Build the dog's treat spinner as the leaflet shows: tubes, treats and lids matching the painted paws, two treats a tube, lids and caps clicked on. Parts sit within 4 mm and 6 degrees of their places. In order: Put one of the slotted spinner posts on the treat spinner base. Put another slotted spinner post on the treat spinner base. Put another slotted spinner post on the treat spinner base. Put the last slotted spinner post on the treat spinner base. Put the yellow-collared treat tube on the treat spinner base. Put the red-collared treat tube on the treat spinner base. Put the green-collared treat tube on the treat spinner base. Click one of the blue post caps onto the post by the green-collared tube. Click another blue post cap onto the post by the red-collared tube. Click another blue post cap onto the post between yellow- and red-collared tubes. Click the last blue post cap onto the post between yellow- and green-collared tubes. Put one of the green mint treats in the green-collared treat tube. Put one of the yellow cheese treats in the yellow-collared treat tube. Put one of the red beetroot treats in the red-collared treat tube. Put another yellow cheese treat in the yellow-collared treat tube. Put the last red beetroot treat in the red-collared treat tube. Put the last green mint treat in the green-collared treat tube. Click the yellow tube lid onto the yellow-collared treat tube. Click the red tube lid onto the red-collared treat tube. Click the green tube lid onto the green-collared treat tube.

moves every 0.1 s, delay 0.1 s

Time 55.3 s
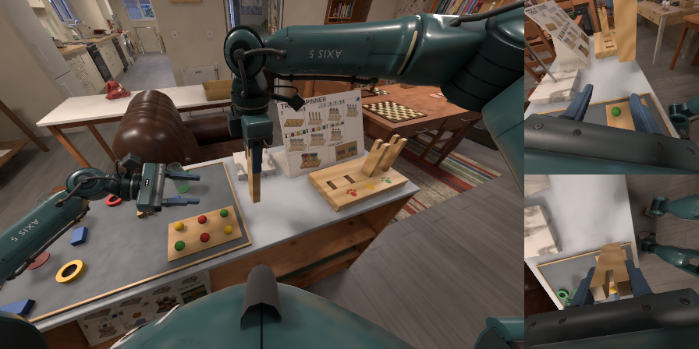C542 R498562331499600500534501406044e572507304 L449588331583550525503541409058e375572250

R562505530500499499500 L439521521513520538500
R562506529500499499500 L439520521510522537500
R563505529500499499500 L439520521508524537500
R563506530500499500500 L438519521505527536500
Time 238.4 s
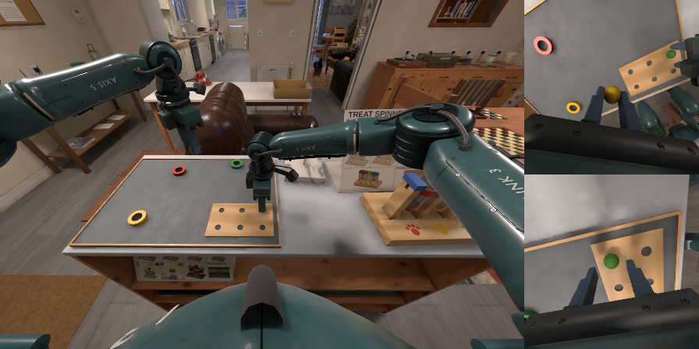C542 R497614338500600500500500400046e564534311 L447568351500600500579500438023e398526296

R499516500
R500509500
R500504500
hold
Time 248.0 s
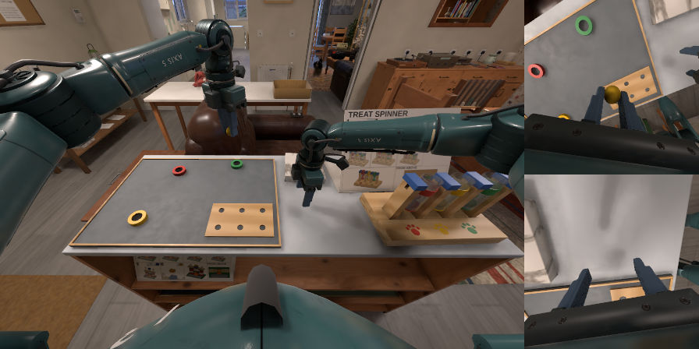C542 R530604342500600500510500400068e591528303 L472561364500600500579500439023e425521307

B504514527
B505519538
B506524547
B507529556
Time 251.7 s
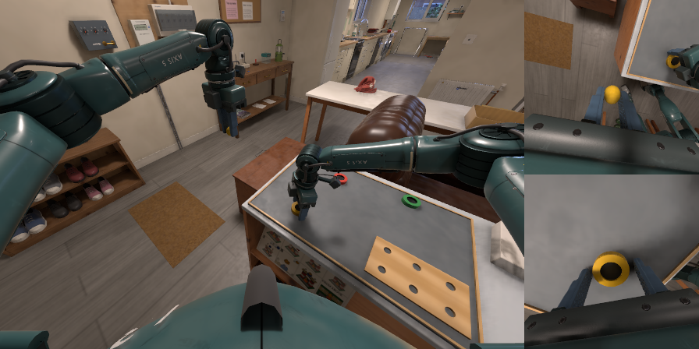C542 R529620340500600500510500400068e589537304 L472561364500600500579500439023e426521307

R500500500500500500460
R500500500500500500460
R500500500500500500490
R500500500500500500490
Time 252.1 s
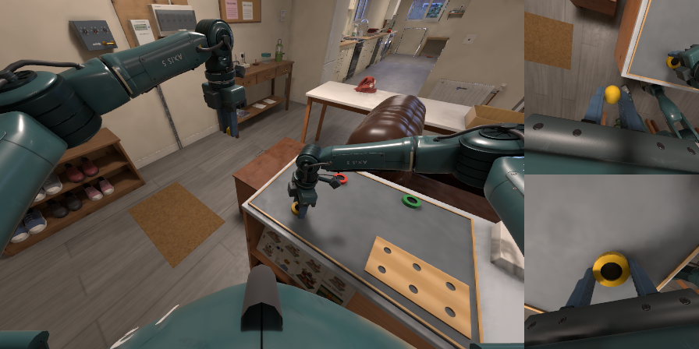C542 R529620340500600500510500400052e589537304 L472561364500600500579500439023e426521307

R500500500500500500490
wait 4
R503484501500499500500
R507467503500497500500
R518452507500493500500
R529447511499488500500
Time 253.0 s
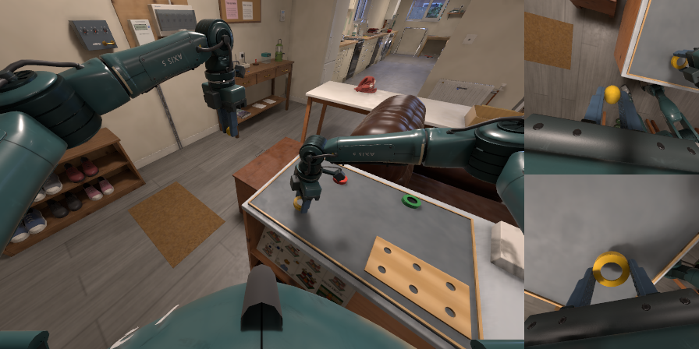C542 R531612341500600501513501401052e591533303 L472561364500600500579500439023e426521307

R534444514499486500500e521474484
R535443514500485500500e518475484
R535443513500485500500e516477484
R536443514500485500500
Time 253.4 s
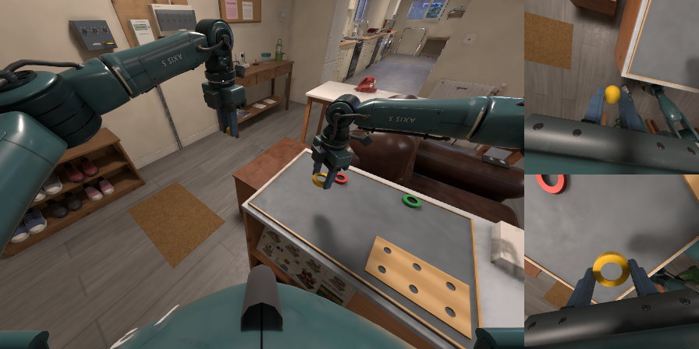C542 R547585347499600500535501406052e602521295 L472561364500600500579500439023e426521307

R534446514500486499500
R532450512500487499500
R524462509500490500500
R516476506499493500500
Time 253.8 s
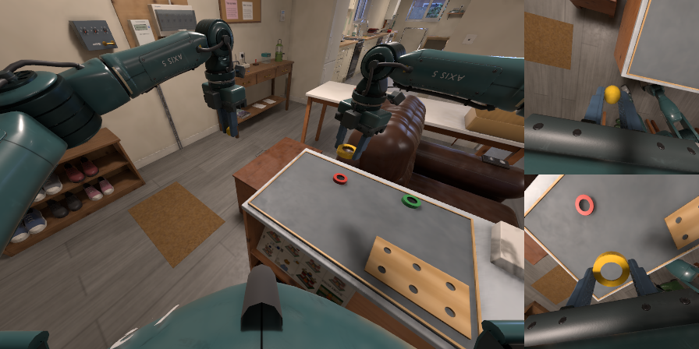C542 R559565352499600500551501414052e605515291 L472561364500600500579500439023e426521307

R508489504
hold
R500500500
hold
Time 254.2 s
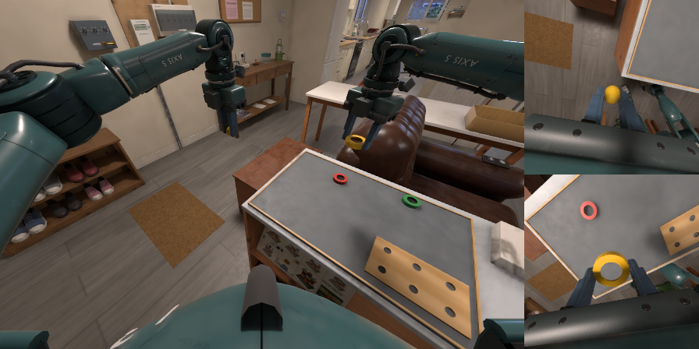C542 R561562353500600500554500416052e604514291 L472561364500600500579500439023e426521307

B500500499
B499497494
B498493484
B497489472
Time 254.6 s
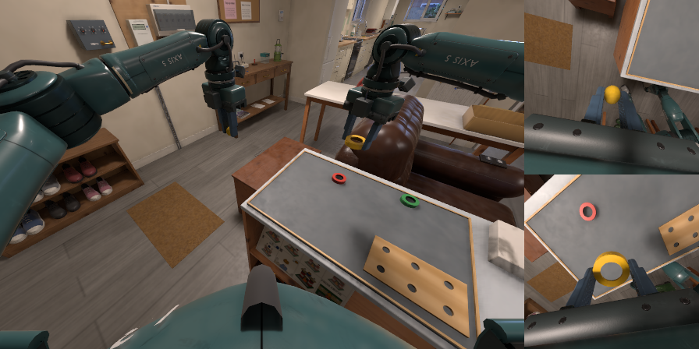C542 R562562353500600500554500416052e605514291 L473561364500600500579500439023e426521307

B495484460
B494480449
B492476439
B491474432
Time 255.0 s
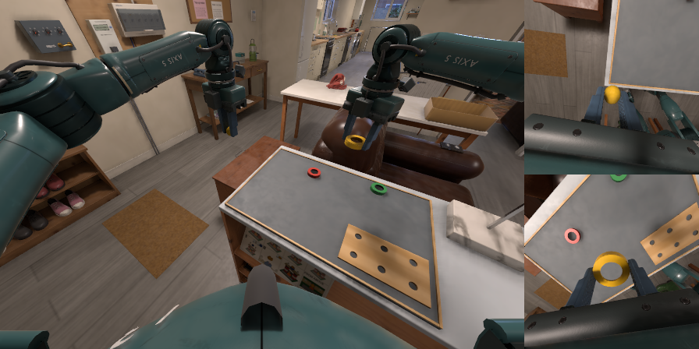C542 R562562353500600500554500416052e604514291 L473561364500600500579500439023e426521307

B490471425
B490470422
B489468419
B489468418
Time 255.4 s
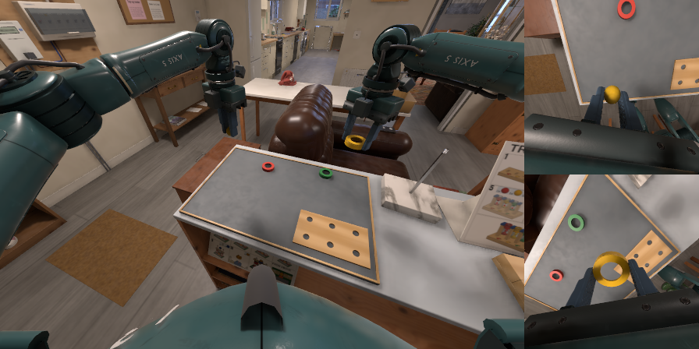C542 R561562353500600500554500416052e604514291 L472561364500600500579500439023e426521307

B489469419
B490470422
B490472427
B492474434
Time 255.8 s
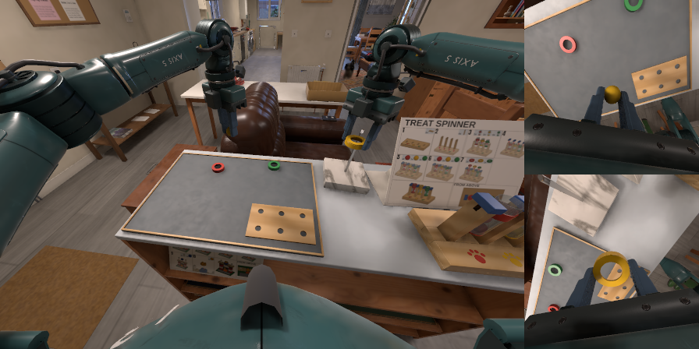C542 R561562353499600500554500416052e604514291 L472561364500600500579500439023e426521307

B493478442
B494481452
B495485462
B497490474
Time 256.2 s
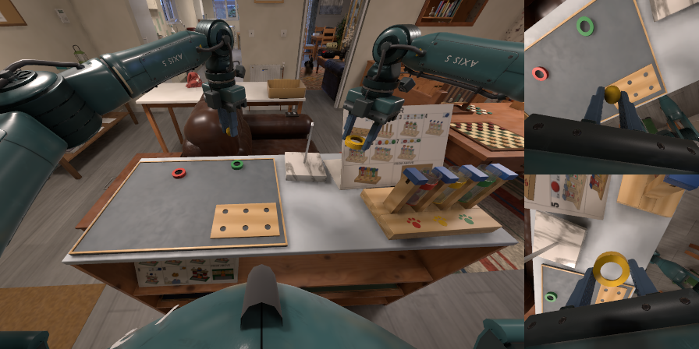C542 R561562353499600500554500416052e604514291 L472561364500600500579500439023e426521307

B499495487
R498500501500500499500 B500498493
B502496489
R500500500 B505492478
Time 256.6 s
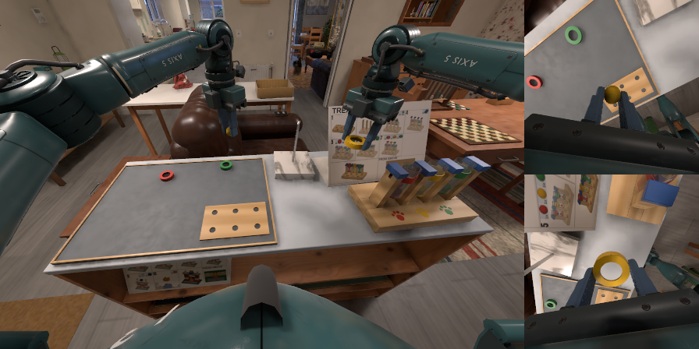C542 R561562353501600500554500416052e605514291 L473561364500600500579500439023e426521307

B507487465
R502501500500500501500 B509484454
B510480444
B512477436
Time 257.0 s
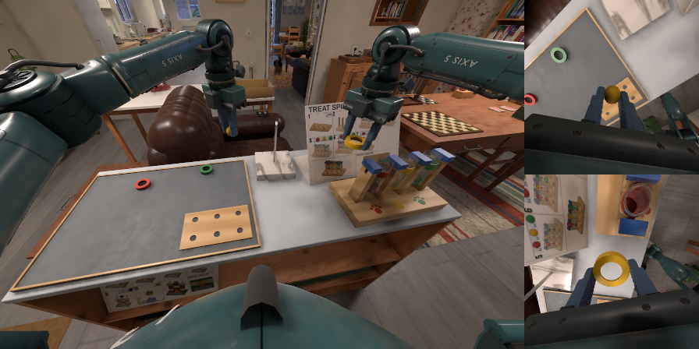C542 R561562353500600500554500416052e605514291 L473561364500600500579500439023e426521307

B513474429
B514472423
B514471419
B514471418
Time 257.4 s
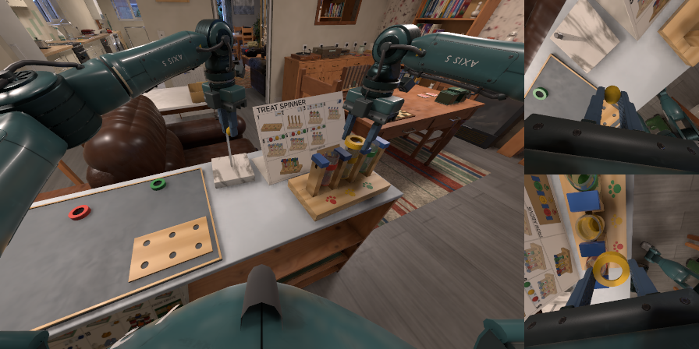C542 R561562353500600500554500416052e604514291 L473561364500600500579500439023e426521307

B514471419
B514471421
B513472423
B512475429
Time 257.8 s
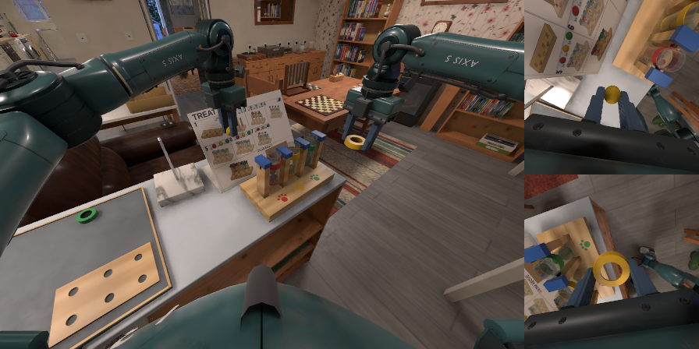C542 R561562353500600500554500416052e604514291 L472561364500600500579500439023e426521307

B511478436
B510481445
B509484454
B507487465
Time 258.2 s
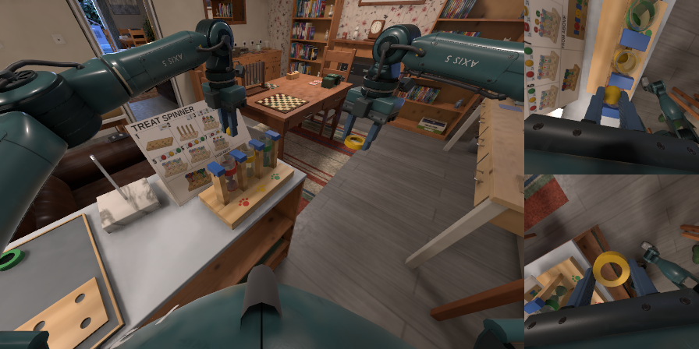C542 R561562353499600500554500416052e604514291 L472561364500600500579500439023e426521307

B505491476
B502496488
hold
hold
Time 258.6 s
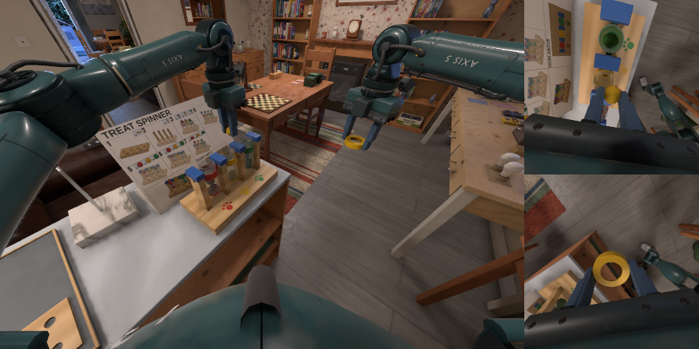C542 R561562353500600500554500416052e604514291 L472561364500600500579500439023e426521307

hold
hold
L495507499500499500500
L490515497500498500500
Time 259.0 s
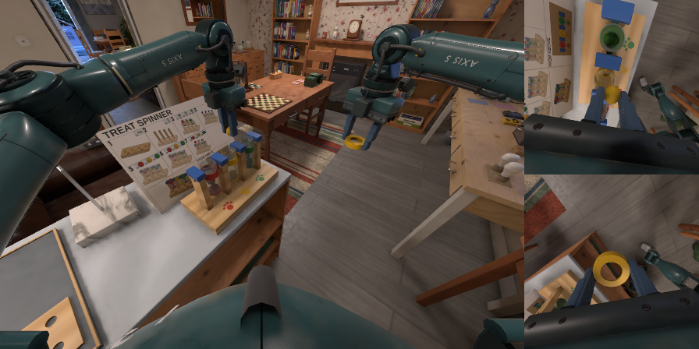C542 R561562353500600500554500416052e604514291 L472562363500600500579500439023e425521307

L487519497500498500500
L489517497500498500500
L493511498
L497504499
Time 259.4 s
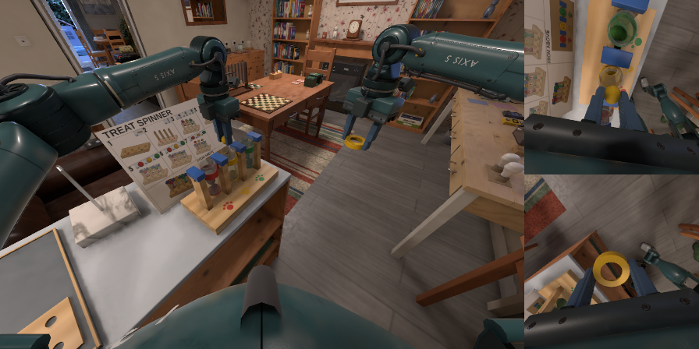C542 R561562353500600500554500416052e604514291 L467568362500600500581500441023e419525306

hold
hold
L500503502
L500508504
L500513505
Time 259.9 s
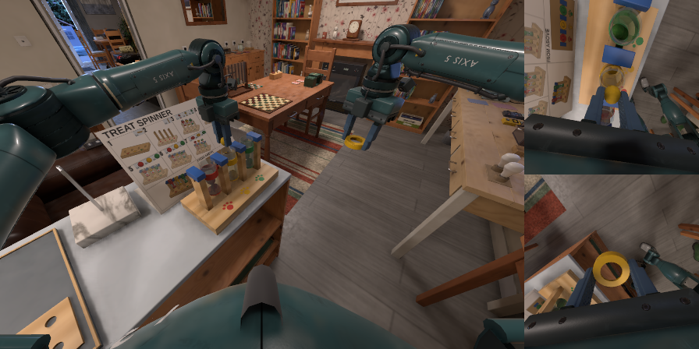C542 R561562353500600500554500416052e604514291 L467569362500600500581500441023e419525306

L501515504
L500514503
L500510501500500500519
hold
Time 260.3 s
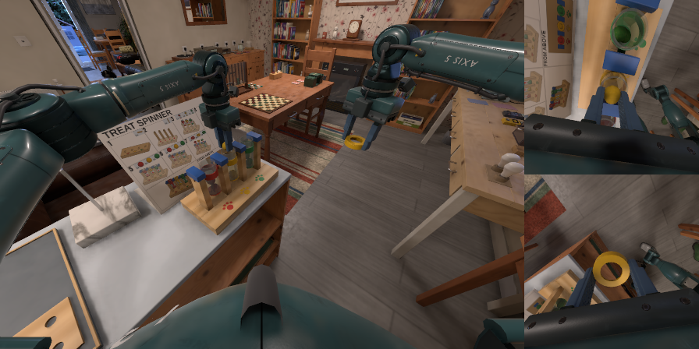C542 R561562353500600500554500416052e604514291 L467575364500600500581500441023e420528307

hold
L500500500
hold
hold
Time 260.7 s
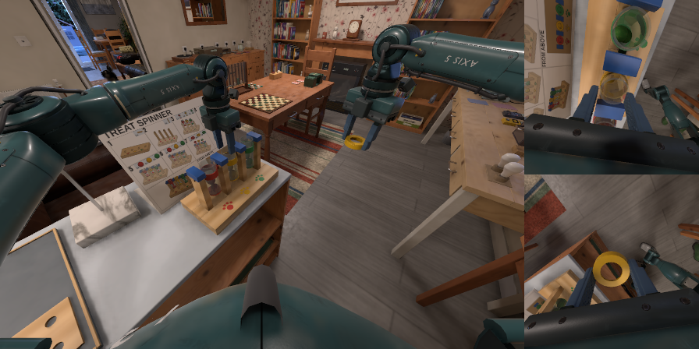C542 R561562353500600500554500416052e604514291 L467576364500600500581500441042e420528307

hold
hold
L498497500
L488486497500503500500
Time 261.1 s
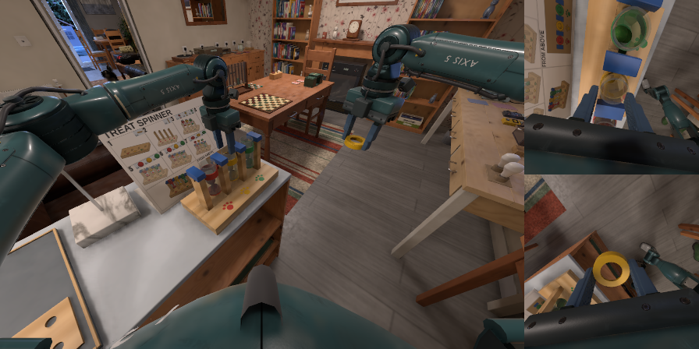C542 R561562353500600500554500416052e604514291 L467576364500600500581500441042e420528307

L474473494500507500500
L458465490501511500500
L447464488501513500526
L443464487500515500500
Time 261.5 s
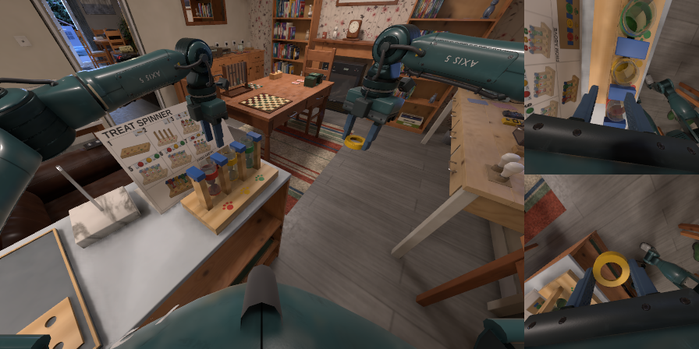C542 R561562353500600500554500416052e604514291 L455565361500600500574500432042e408523301

L443465487500515501500
L441469486500515501500e468483475
L440474486500515501500e469483472
L438481485500515501500e470489472
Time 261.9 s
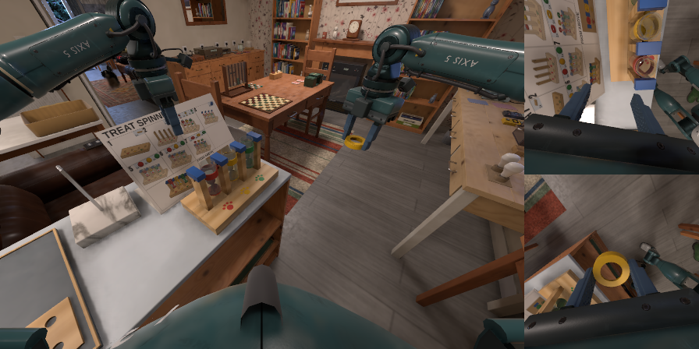C542 R561562353500600500554500416052e604514291 L431551355500600500557500418068e394517291

L436487485500515501500e472493472
L434494485500515501500e473499471
L434498485500515501500e476504474
L434504485500515501500e478508475
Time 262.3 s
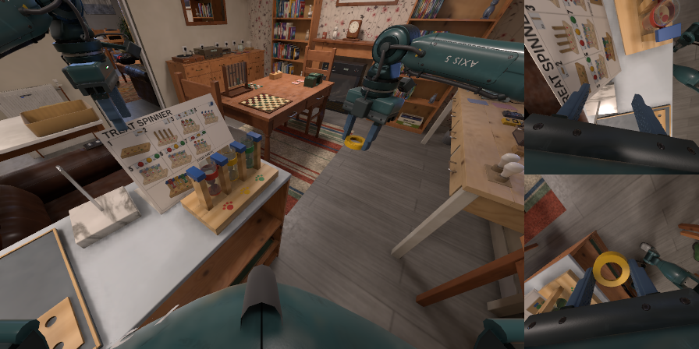C542 R561562353500600500554500416052e604514291 L404546348500600500538500408068e383516279

L436508485501515501500e480508477
L437515486501514501500
L440522486500515501500
L441530487500515501500
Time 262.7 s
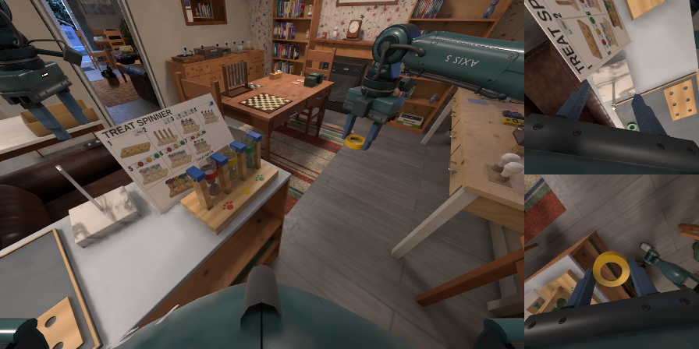C542 R561562353500600500554500416052e604514291 L378551341500600500518500402068e375521270

L442534487500515501500
L443537487500515501500
L445538488500515501500
L452539489501513501500
